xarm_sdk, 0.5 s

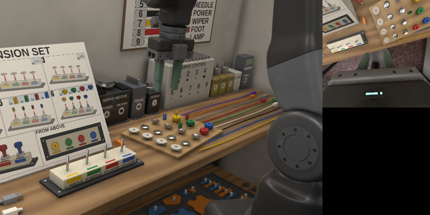R 451 149 206, -1 0 -100, 35 -94 -1, 41. Base. Camera -448 431 492, 90 -28 -34, -25 -96 11
arm.set_servo_cartesian([451.1, 149.2, 206.4, -179.6, 0.3, 20.6])
arm.set_gripper_position(317)
base.move(0.0, 0.0, 0.0)

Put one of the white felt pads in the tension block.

arm.set_servo_cartesian([482.5, 88.6, 160.1, -180.0, 0.2, 31.0])
base.move(0.1, -0.1, 0.0)
